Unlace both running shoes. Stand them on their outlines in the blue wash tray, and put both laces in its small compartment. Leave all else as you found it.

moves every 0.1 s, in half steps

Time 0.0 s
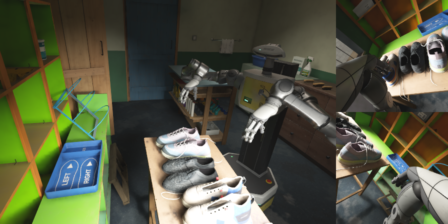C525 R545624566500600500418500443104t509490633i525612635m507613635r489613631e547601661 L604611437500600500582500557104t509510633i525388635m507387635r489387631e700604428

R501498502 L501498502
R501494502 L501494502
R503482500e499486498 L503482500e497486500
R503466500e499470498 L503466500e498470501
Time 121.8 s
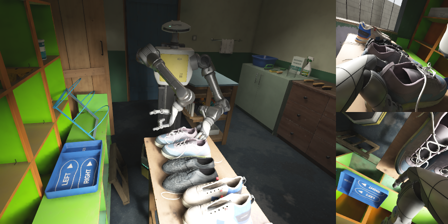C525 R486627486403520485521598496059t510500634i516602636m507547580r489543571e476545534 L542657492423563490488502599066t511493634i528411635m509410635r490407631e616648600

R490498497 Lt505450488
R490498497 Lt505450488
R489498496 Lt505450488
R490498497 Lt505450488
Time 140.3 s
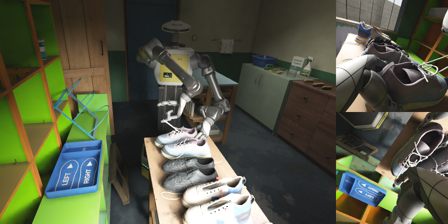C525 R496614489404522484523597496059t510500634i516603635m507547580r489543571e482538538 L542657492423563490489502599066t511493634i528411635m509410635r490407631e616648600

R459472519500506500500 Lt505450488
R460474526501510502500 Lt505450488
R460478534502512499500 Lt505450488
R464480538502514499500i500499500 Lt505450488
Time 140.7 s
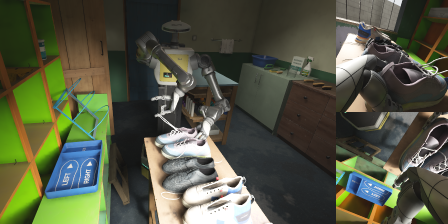C525 R487609496403523490524597495058t510500634i516601636m507547580r489543571e473529538 L542657492423563490489502599066t511493634i528411635m509410635r490407631e616648600

R469484545500514497500 Lt505450488
R475488550502512496500i500501499 Lt505450488
R483492554502510493500 Lt505450488
R489496557501510492500 Lt505450488
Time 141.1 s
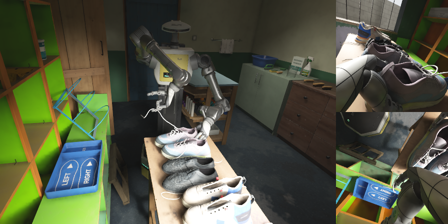C525 R482607507404527497527596493058t510500634i516601635m507547580r489543571e464523540 L542657492423563490489502599066t511493634i528411635m509410635r490407631e616648600

R493498553499508493500 Lt505450488
R496498544501506494500 Lt505450488
R498500530502504496500 Lt505450488
Lt505450488
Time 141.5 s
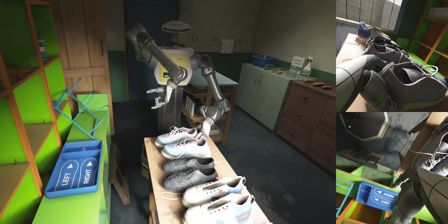C525 R481606515405530500530595492058t510500634i516602635m507547580r489543571e459519542 L542657492423563490489502599066t511493634i528411635m509410635r490407631e616648600

Lt505450488
R503500498500502500500 Lt505450488
Lt505450488
Lt505450488
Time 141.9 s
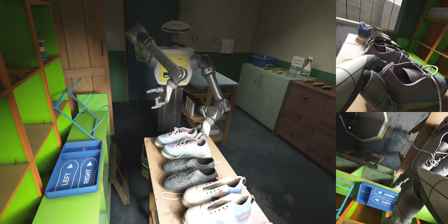C525 R481606515405531501530595492058t510500634i516602635m507547580r489543571e458519542 L542657492423563490489502599066t511493634i528411635m509410635r490407631e616648600

Lt505450488
R503502498502500499500 Lt505450488
R502504493501500494500 Lt505450488
R503506488500498487500 Lt505450488
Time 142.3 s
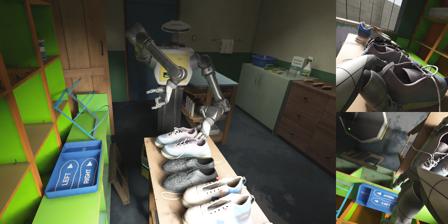C525 R481607515406533501533594492058t510500634i516602635m507547580r489543571e458519541 L542657492423563490489502599066t511493634i528411635m509410635r490407631e616648600

R505506481500496477500 Lt505450488
R506508475499496470500 Lt505450488
R505510471499496466500 Lt505450488
R504514469499494463500 Lt505450488
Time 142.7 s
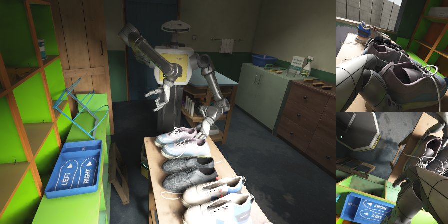C525 R482610509415553498553585493058t510500634i516602635m507547580r489543571e448520541 L542657492423563490489502599066t511493634i528411635m509410635r490407631e616648600

R505514468499494463500 Lt505450488
R505514468500494462500 Lt505450488
R505514468500496462500 Lt505450488
R505518468500496462500e438530505 Lt505450488
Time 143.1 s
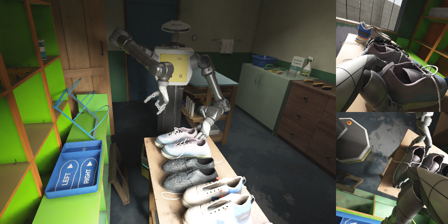C525 R484613503433574496574567496058t510500634i516602635m507547580r489543571e434525542 L542657492423563490489502599066t511493634i528411635m509410635r490407631e616648600

R508522468499494460500 Lt505450488
R511524469499494460500 Lt505450488
R511528471500496462500 Lt505450488
R513532472500496462500 Lt505450488
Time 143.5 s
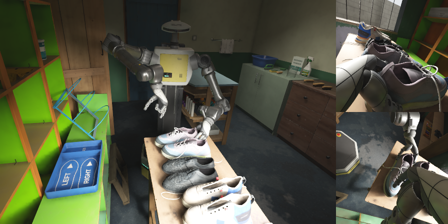C525 R487619497456589494590544499058t510500634i516602635m507547580r489543571e423534542 L542657492423563490489502599066t511493634i528411635m509410635r490407631e616648600

R513536472500494462500 Lt505450488
R513538472500494462500 Lt505450488
R516540472500496462500 Lt505450488
R518540474500496462500 Lt505450488
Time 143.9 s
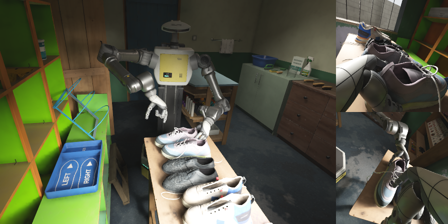C525 R490627491481598493598519502058t510500634i516602635m507547580r489543571e414548543 L542657492423564490489502599066t511493634i528411635m509410635r490407631e616648600

R516536478500496464500 Lt505450488
R512532480501496469500 Lt505450488
R511526484500496477500 Lt505450488
R509520488499498483500 Lt505450488
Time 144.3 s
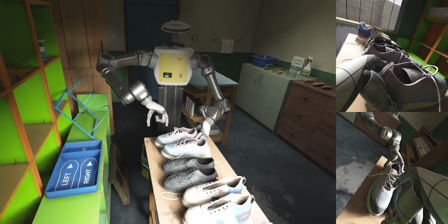C525 R493633487501600494600499505058t510500634i516602635m507547580r489543571e409563544 L542657492423564490489502599066t511493634i528411635m509410635r490407631e616648600

R507510492 Lt505450488
Lt505450488
Lt505450488
Lt505450488
Lt505450488
Lt505450488
R504500499 Lt505450488
Lt505450488
Lt505450488
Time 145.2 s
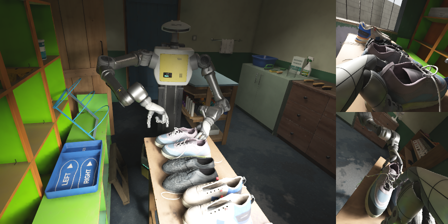C525 R493633487504600493600497505058t510500634i516602635m507547580r489543571e409566544 L542657492423563490489502599066t511493634i528411635m509410635r490407631e616648600

Lt505450488
Lt505450488
Lt505450488
R511508501500504497500 Lt505450488
R522520506501510492500 Lt505450488
R527532509501510489500 Lt505450488
R527538509500508490500 Lt505450488
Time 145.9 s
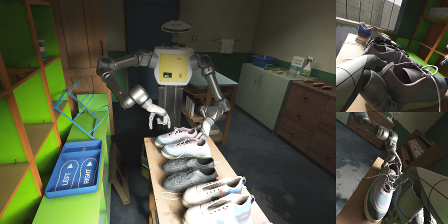C525 R497637488508599494600492500058t510500634i516602635m507547580r489543571e408569544 L542657492423563490489502599066t511493634i528411635m509410635r490407631e616648600

R526540508498506494500 Lt505450488
R521540504 Lt505450488
R513536500 Lt505450488
R507534499 Lt505450488
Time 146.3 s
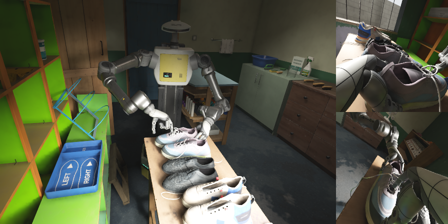C525 R500645489511599493599489498058t510500634i516602635m507547580r489543571e409575544 L542657492423563490489502599066t511493634i528411635m509410635r490407631e616648600

R504528499501500502500 Lt505450488
R504522499 Lt505450488
R504514499500500510500 Lt505450488
R504504499500500520500 Lt505450488
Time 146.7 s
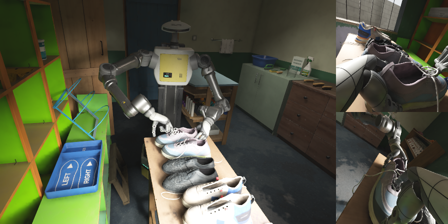C525 R501649489508599493600491498059t510500634i516603635m507547580r489543571e411576543 L542657492423564490489502599066t511493634i528411635m509410635r490407631e616648600

R507490499501500530500 Lt505450488
R509484498501500537500i500498501 Lt505450488
R509480498502500542500 Lt505450488
R508480497502502542500i501497501 Lt505450488
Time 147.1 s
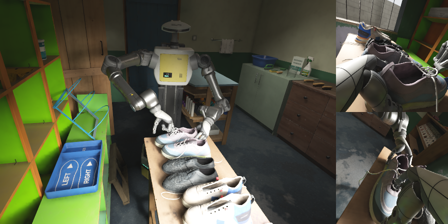C525 R501646489486599493599514498060t510500634i516604635m507547580r489543571e421562538 L542657492423563490489502599066t511493634i528411635m509410635r490407631e616648600

R508482497502502542500i501496501 Lt505450488
R506484498500500543500i501495501 Lt505450488
R509484498500500543500 Lt505450488
R512484499500500543500 Lt505450488
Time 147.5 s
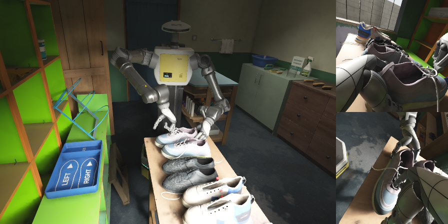C525 R501642489458591494591542497059t510500634i516604635m507547580r489543571e437550534 L542657492423563490489502599066t511493634i528411635m509410635r490407631e616648600

R514484499500500543500i500494501 Lt505450488
R517484499499500541500 Lt505450488
R522482498499500541500i500497500 Lt505450488
R522480498499498541500 Lt505450488
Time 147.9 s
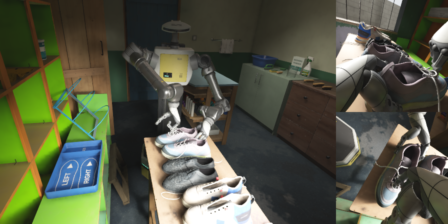C525 R503638489434575494575566497057t510500634i517599636m507547580r489543571e456544533 L542657492423563490489502599066t511493634i528411635m509410635r490407631e616648600

R517480499499496541500 Lt505450488
R512480499499496541500i500499500 Lt505450488
R505484496498500537500i499500500 Lt505450488
R496488495499504534500 Lt505450488
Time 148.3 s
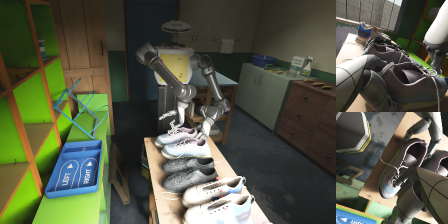C525 R504633489416553493554584497058t510500634i516601636m507547580r489543571e474544534 L542657492423563490489502599066t511493634i528411635m509410635r490407631e616648600

R492490496499504528500i500499500 Lt505450488
R492492496499504521500 Lt505450488
R494496499498502514500 Lt505450488
R497500500 Lt505450488
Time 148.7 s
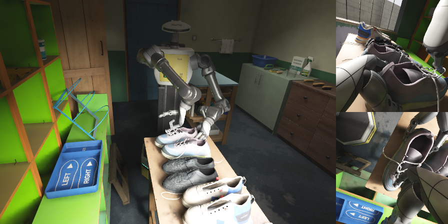C525 R502630488408540495540592495059t510500634i516602635m507547580r489543571e482547536 L542657492423563490489502599066t511493634i528411635m509410635r490407631e616648600

Lt505450488
Lt505450488
Lt505450488
Lt505450488
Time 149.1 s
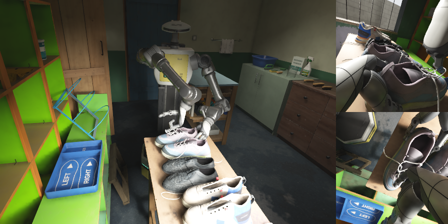C525 R502630488408539495539592495059t510500634i516602635m507547580r489543571e482547536 L542657492423563490489502599066t511493634i528411635m509410635r490407631e616648600

Lt505450488
R499500498 Lt505450488
Ri500497501 Lt505450488
Lt505450488
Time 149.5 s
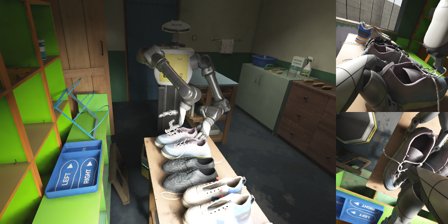C525 R502630488408539495539592495059t510500634i516602635m507547580r489543571e482546536 L542657492423563490489502599066t511493634i528411635m509410635r490407631e616648600

R500502500 Lt505450488
Lt505450488
Lt505450488
R500500497500500503500 Lt505450488
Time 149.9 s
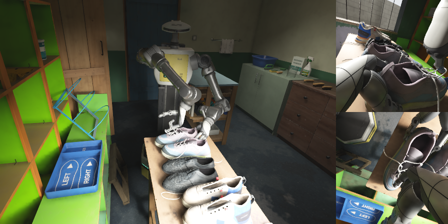C525 R502631488408539494539592495058t510500634i516601636m507547580r489543571e482546536 L542657492423563490489502599066t511493634i528411635m509410635r490407631e616648600

R499500496500502510500i500498500e507524499 Lt505450488
R495500494499502516500 Lt505450488
R492500493500500520500 Lt505450488
R494498492499500521500e525536503 Lt505450488
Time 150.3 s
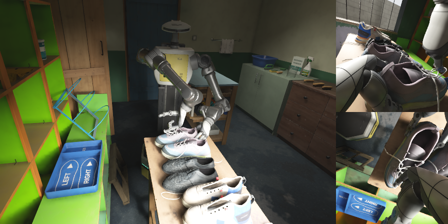C525 R501630487405531495531595494059t510500634i516603635m507547580r489543571e485551536 L542657492423563490489502599066t511493634i528411635m509410635r490407631e616648600

R494498492499498518500 Lt505450488
R491498492i499496500 Lt505450488
R491496492499498506500 Lt505450488
R490496490499498506500i500494501 Lt505450488
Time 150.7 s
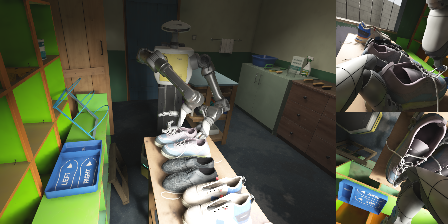C525 R499629486403523494523597494060t510500634i516604635m507547580r489543571e487554536 L542657492423563490489502599066t511493634i528411635m509410635r490407631e616648600

R490496490i500494501 Lt505450488
R488496491501498504500i500493501 Lt505450488
R488494491500498503500 Lt505450488
R488496491i500493501 Lt505450488
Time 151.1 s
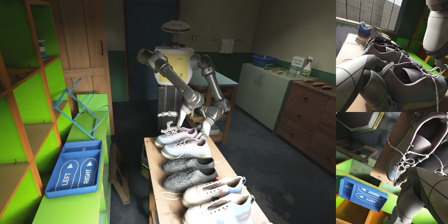C525 R498628484402521493521598495059t510500634i516604635m507547580r489543571e487555536 L542657492423563490489502599066t511493634i528411635m509410635r490407631e616648600

R488494491498498501500i500492501 Lt505450488
R488496491 Lt505450488
R488494491500498503500 Lt505450488
R487496490500498503500 Lt505450488
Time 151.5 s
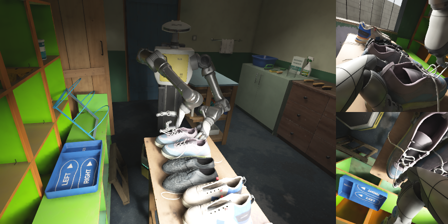C525 R496627483403520491521598495059t510500634i516603635m507547580r489543571e486554536 L542657492423563490489502599066t511493634i528411635m509410635r490407631e616648600

R487496490498496501500i500493502 Lt505450488
R488496491 Lt505450488
R489496493500498500500 Lt505450488
R491496492500498500500 Lt505450488
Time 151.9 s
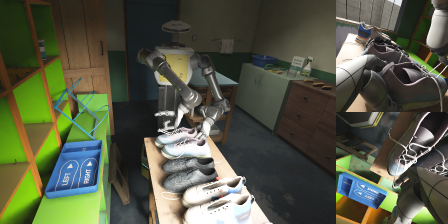C525 R494626481403520489521598495057t510500634i517599636m507547580r489543571e484552535 L542657492423563490489502599066t511493634i528411635m509410635r490407631e616648600

R490496490i499497500 Lt505450488
R491496492500498500500 Lt505450488
R489496493500498500500i499498500 Lt505450488
R491496492500496500500 Lt505450488
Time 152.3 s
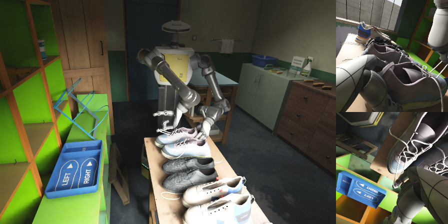C525 R492626480403521488521598496058t510500634i516600636m507547580r489543571e483551535 L542657492423563490489502599066t511493634i528411635m509410635r490407631e616648600

R490496490i500498500 Lt505450488
R490496490 Lt505450488
R488496491498498501500 Lt505450488
Lt505450488
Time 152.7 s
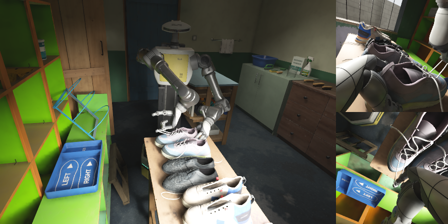C525 R491625479403521486522598496059t510500634i516603635m507547580r489543571e482550535 L542657492423563490489502599066t511493634i528411635m509410635r490407631e616648600

Lt505450488
Ri499493501 Lt505450488
Lt505450488
Ri499492501 Lt505450488
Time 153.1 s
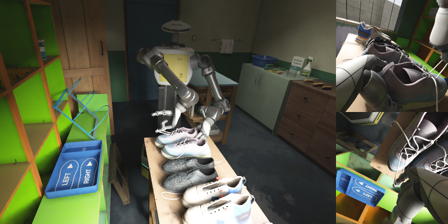C525 R490625478403521485522598496060t510500634i516604635m507547580r489543571e481550535 L542657492423563490489502599066t511493634i528411635m509410635r490407631e616648600

Lt505450488
Lt505450488
Ri499492501 Lt505450488
Lt505450488
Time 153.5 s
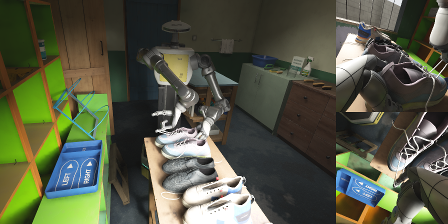C525 R490625478403521485522598496059t510500634i516603635m507547580r489543571e481550535 L542657492423563490489502599066t511493634i528411635m509410635r490407631e616648600

Lt505450488
Ri500492502 Lt505450488
Ri500491502 Lt505450488
Lt505450488
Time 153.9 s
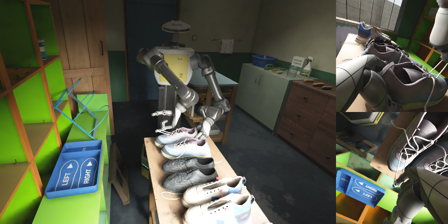C525 R490625479403521485522598496059t510500634i516603636m507547580r489543571e481550535 L542657492423563490489502599066t511493634i528411635m509410635r490407631e616648600

Lt505450488
Lt505450488
Lt505450488
Lt505450488
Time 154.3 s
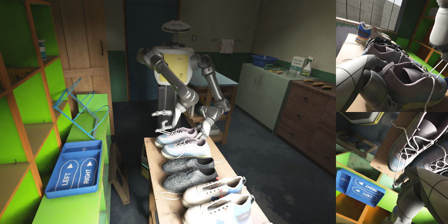C525 R490625479403521485522598496058t510500634i516601636m507547580r489543571e481550535 L542657492423563490489502599066t511493634i528411635m509410635r490407631e616648600

Ri500493500 Lt505450488
Lt505450488
Lt505450488
Lt505450488
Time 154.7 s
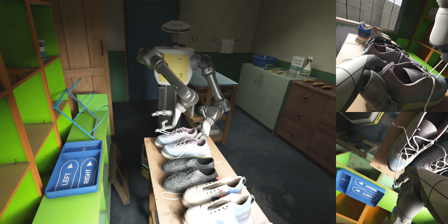C525 R490625478403521485522598496058t510500634i517600635m507547580r489543571e481550535 L542657492423563490489502599066t511493634i528411635m509410635r490407631e616648600

Lt505450488
Ri499495501 Lt505450488
Lt505450488
Lt505450488
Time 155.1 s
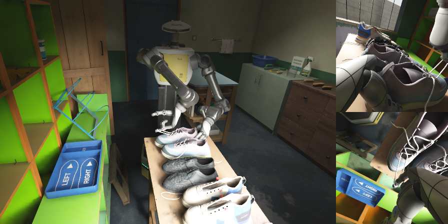C525 R490625478403521485522598496058t510500634i516601635m507547580r489543571e481550535 L542657492423563490489502599066t511493634i528411635m509410635r490407631e616648600

Lt505450488
Ri499494501 Lt505450488
Lt505450488
Lt505450488
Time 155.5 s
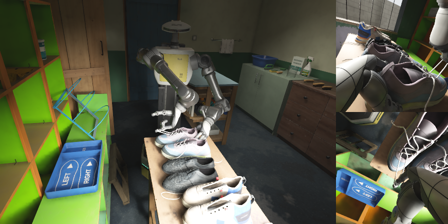C525 R490625478403521485522598496059t510500634i516602635m507547580r489543571e481550535 L542657492423563490489502599066t511493634i528411635m509410635r490407631e616648600

Lt505450488
Lt505450488
Lt505450488
Lt505450488
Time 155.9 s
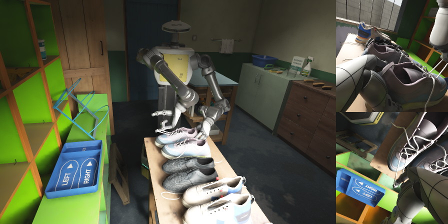C525 R490625478403521485522598496059t510500634i516602635m507547580r489543571e481550535 L542657492423563490489502599066t511493634i528411635m509410635r490407631e616648600

Lt505450488
Lt505450488
Lt505450488
Lt505450488
